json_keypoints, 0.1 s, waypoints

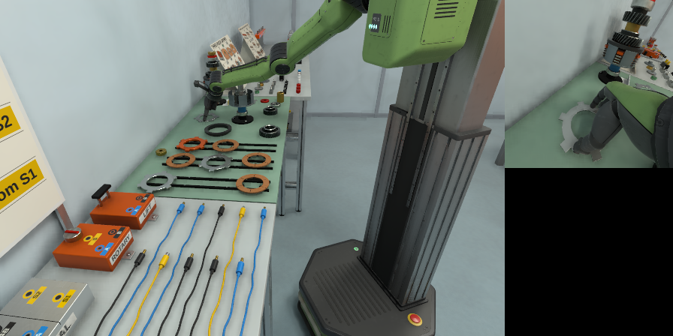R 471 -688 815, 33 -10 -94, -28 -96 0, 52, tips 16 1 125, 13 92 125, 6 44 68, -10 40 60. Base. Camera 637 646 1303, -23 -83 -51, -95 30 -4
{"arm": {"points": [431.2, -676.7, 928.0, 480.9, -654.0, 815.3, 461.2, -722.8, 815.5], "thumb": [15.7, 1.4, 124.8], "index": [13.0, 92.0, 125.1], "middle": [6.2, 43.9, 67.9], "ring": [-10.0, 40.3, 59.9]}, "base": [0.0, 0.0, 0.000]}

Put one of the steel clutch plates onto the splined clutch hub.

{"arm": {"points": [432.7, -674.4, 941.4, 480.0, -659.7, 828.4, 463.4, -714.2, 828.8], "thumb": [17.6, 47.1, 117.2], "index": [18.2, 46.6, 117.0], "middle": [6.2, 43.9, 66.3], "ring": [-10.1, 40.8, 58.2]}}
